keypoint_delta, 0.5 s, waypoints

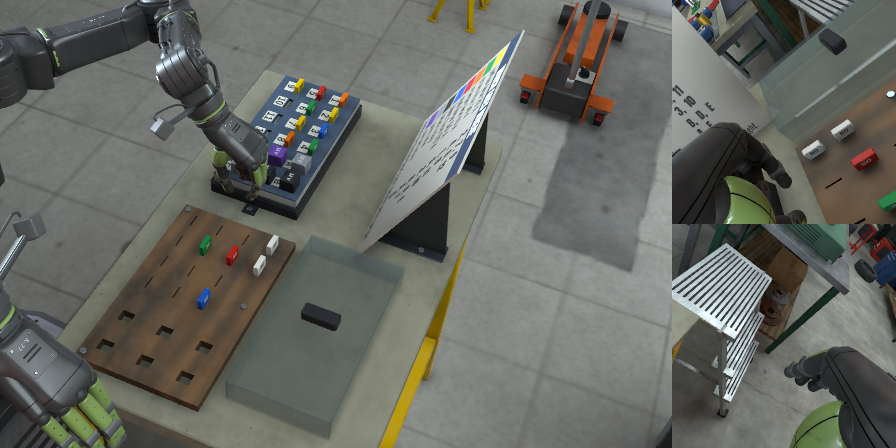R -225 856 494, 0 100 0, 89 0 -45, 96, tips 15 -12 123, 21 106 124, 4 106 125, -13 107 122, -28 104 102. L -84 1052 1035, -1 100 0, -93 -1 37, 12, tips 15 -28 125, 15 -65 125, 6 -44 74, -10 -41 66, -21 -39 60. Camera 1138, 5 73 68, 100 -7 0

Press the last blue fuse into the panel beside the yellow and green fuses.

R499500499 L457512342497499501505499497t500500500i500500500m500500500r500500500l500500499
